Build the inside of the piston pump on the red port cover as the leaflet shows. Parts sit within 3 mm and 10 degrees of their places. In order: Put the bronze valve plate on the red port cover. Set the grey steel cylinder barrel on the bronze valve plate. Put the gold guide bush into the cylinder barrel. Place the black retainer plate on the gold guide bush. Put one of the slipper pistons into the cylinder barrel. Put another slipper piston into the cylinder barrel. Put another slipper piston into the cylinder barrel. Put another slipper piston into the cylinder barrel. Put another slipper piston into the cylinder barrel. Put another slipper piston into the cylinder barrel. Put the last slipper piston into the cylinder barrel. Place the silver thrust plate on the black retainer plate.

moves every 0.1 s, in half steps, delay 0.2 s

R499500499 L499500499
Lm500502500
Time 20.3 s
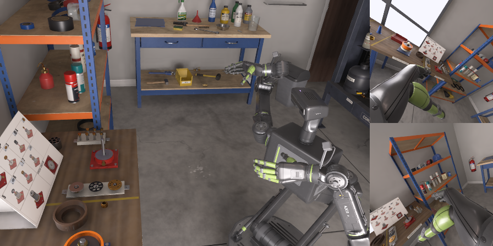C533 R567651586421541455443479579096t515488623i521606624m504606625r487607622l472604602e621687644 L587675463463530588592498540096t515512623i521394624m504394625r487393622l472396602e664723406

R497498497 Li498500500m500519499r500511501l500502501
R497498497 Li496500500m500544485r500542494l502524507
L497500497i495500500m502556462r502564467l506554496
Lm502542456r503552448l507562468
Li498500500m502519468r502525456l504539454
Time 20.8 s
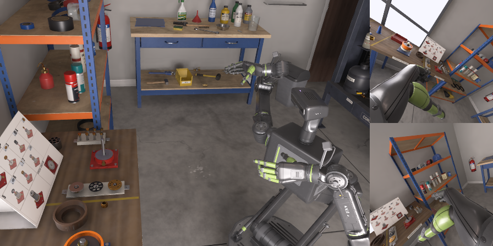C533 R567651586421541455443479579096t515488623i521606624m504606625r487607622l472604602e621687644 L587675463463530588592498540081t515512623i518394624m504438610r488436614l474422609e664723406

Ll502512462
Lm500501493
Lm500500495r500499495l501499494
Rm500498500 Lr500500498l500500498
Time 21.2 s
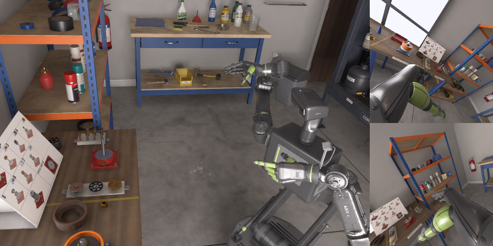C533 R567651586421541455443479579096t515488623i521606624m504606625r487607622l472604602e621687644 L587675463463530588592498540071t515512623i516395624m506457578r490461571l479461562e664723406

Ri498500500m500481499r500489501l500498501 Lr500500498
Ri496500500m500456485r500458494l502476507 Lr500500498
Ri495500500m502444462r502436467l506446496 Lr500500498
Rm502458456r503448447l507438468
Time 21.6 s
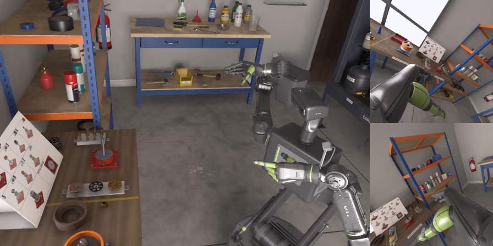C533 R567651586421541455443479579092t515488623i519606624m504585623r487591622l472598605e621687644 L587675463463530588592498540072t515512623i516395624m506456574r490460568l478461560e664723406

Ri498500500m502481468r502475456l504461454 Lr500499499
Rl502488462
Rm500499493
Rm500500495r500501495l501501494
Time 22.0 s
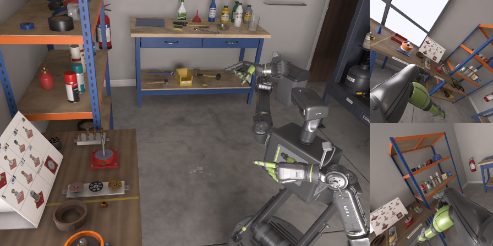C533 R567651586421541455443479579071t515488623i516605624m506544579r490539571l478539565e621687644 L587675463463530588592498540072t515512623i516395624m506456574r490460566l478461560e664723406

R499496499r500500498l500500498 L499496499
R499486499r500500498e500486500 L499486499e500486500
R497472497r500500498e500470500 L497472497e500472500
R497460497r500500498e500460500 L497460497e500460500
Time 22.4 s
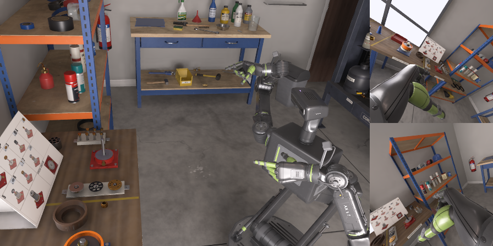C533 R567650586421541455443479579072t515488623i516605624m506544574r490539568l479539560e621686643 L587673463463530588592498540072t515512623i516395624m506456574r490459566l478461560e663722406

R497450497r500501499e501454499 L497452497e497454500
R499444499r500501499e503450497 L499446499e496448501
R499448499e501452499 L500448500e497450500
R499458499e500458500 L499456499e501456499
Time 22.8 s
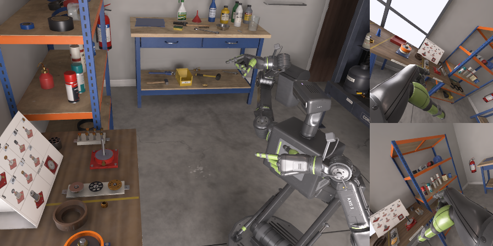C533 R567639586421541455443479580071t515488623i516605624m506544574r490540566l478539560e621676643 L587663463463530588592498540072t515512623i516395624m506456574r490459566l478461560e663712406

R499462499e499460501 L497462497e503460500
R497458497e500458500 L497460497e500460500
R497454497e500456500 L499456499e500458500
R499456499e500458500 L499456499e500458500
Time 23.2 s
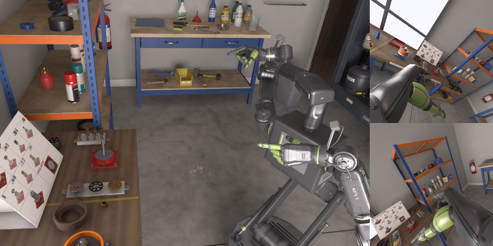C533 R567629586421541455443479579071t515488623i516605624m506544574r490540566l478539560e622666643 L587653463463530588592498540072t515512623i516395624m506456574r490459566l478461560e663702406

R499458499e500460500 L499458499e501458499
R499462499e499462501 L499462499e503462500
R499464499e499462501 L500464497e503464500
R499470499e496466504 L500472497e506470500
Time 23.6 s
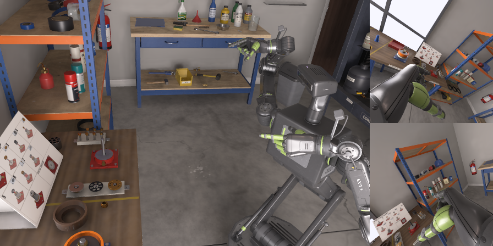C533 R567620586421541455443479579071t515488623i516605624m506544574r490540566l478539560e621657643 L587644463463530588592498540072t515512623i516395624m506456574r490459566l478461560e663693406

R499484499 L499484499e503482500
Le500494500
R499498499
hold
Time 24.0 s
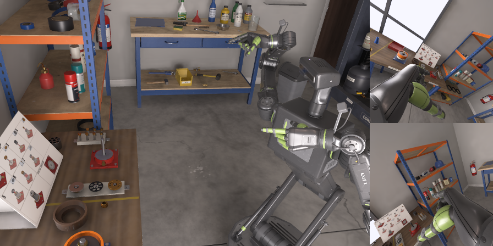C533 R567617586421541455443479579071t515488623i516605624m506544574r490540566l478539560e621653644 L587640462463530588592498540072t515512623i516395624m506456574r490459566l478461560e664689406

hold
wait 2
R496500496497496497500
R489504492491492494500
R480506486484486490500e483506506
